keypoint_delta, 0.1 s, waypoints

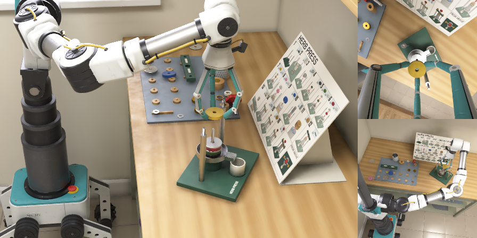R 110 831 1297, 0 100 0, 12 0 -99, 46, tips 0 -30 199, 25 14 199, -26 15 199. Base. Camera 1025, 1 55 83, 100 -2 0

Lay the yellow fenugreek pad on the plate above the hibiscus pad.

R499551499502499486498500515t500507498i490494498m510493497 B500499500
